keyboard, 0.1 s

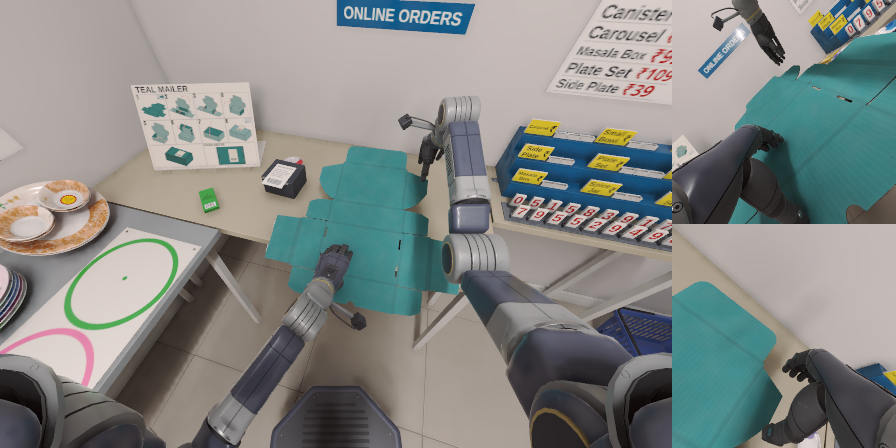R 262 459 601, 0 100 -7, 21 7 97, 79, tips 15 0 124, 21 93 125, 4 94 125, -12 93 122, -27 93 108. L 15 618 339, 10 90 42, -36 43 -83, 96, tips 14 13 123, 21 -106 124, 4 -106 125, -13 -107 122, -28 -104 102. Base. Head 0 50. Camera 1469, 0 77 64, 100 0 0

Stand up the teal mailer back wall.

L> x1 thumb 1 0 1
